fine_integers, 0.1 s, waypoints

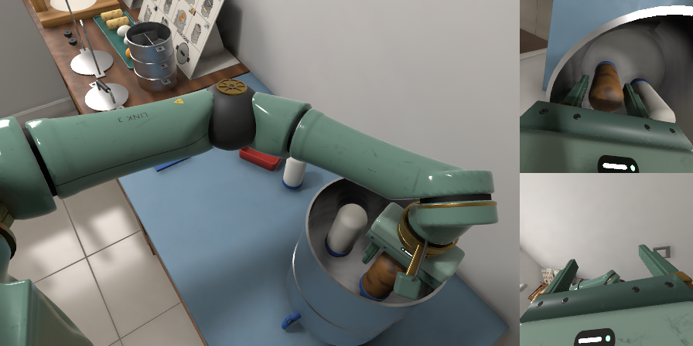R 464 -93 675, 73 68 -7, 66 -73 -19, 110. L 564 106 213, 0 0 -100, -47 88 0, 61. Base. Camera 269 -25 737, 24 56 -79, 95 -32 6
46424,-9278,67534,-18594,-5283,-16008,11000,56355,10559,21280,7570,-30476,-33,6085,0,0,0

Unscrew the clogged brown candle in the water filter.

46398,-9270,67591,-18585,-5261,-16035,11000,56327,10569,21322,7749,-30419,-14,2085,6,7,3
